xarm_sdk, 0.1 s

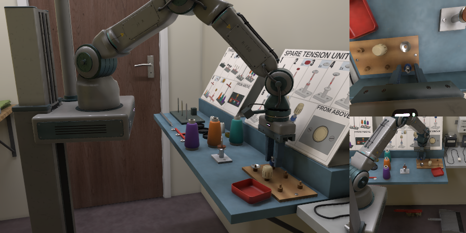R 590 -282 34, 0 1 -100, -17 98 1, 34. Base. Camera 255 -1034 365, 7 97 -25, 100 -7 -1
arm.set_servo_cartesian([589.9, -281.5, 34.1, 179.6, 0.1, -170.1])
arm.set_gripper_position(261)
base.move(0.0, 0.0, 0.0)

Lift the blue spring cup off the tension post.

arm.set_servo_cartesian([590.0, -281.6, 37.2, 179.5, 0.1, -170.1])
